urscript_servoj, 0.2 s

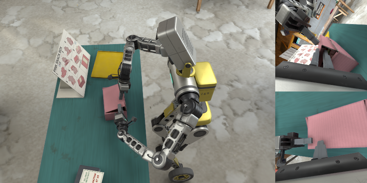R joints 78 36 -78 119 74 -81 77, 408 -48 133, 22 27 -94, 10 -96 -25, 0. L joints 50 45 -79 96 -13 38 -4, 415 3 104, 4 -100 -2, -30 1 -95, 14. Torso joints 378. Base. Camera 386 942 1422, -5 -62 -78, -100 10 -1
servoj([1.3663, 0.6327, -1.3571, 2.0704, 1.2907, -1.4185, 1.3358]) # right
rq_move(255) # right
servoj([0.8701, 0.7827, -1.3742, 1.6748, -0.2257, 0.6588, -0.0778]) # left
rq_move(223) # left
set_torso([0.378])
set_base([0.000, 0.000, 0.0000])

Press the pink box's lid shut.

servoj([1.3607, 0.6338, -1.3608, 2.0683, 1.2872, -1.4122, 1.3243]) # right
servoj([0.8718, 0.7834, -1.3720, 1.6755, -0.2236, 0.6627, -0.0764]) # left
rq_move(226) # left
set_base([0.000, 0.000, -0.0001])
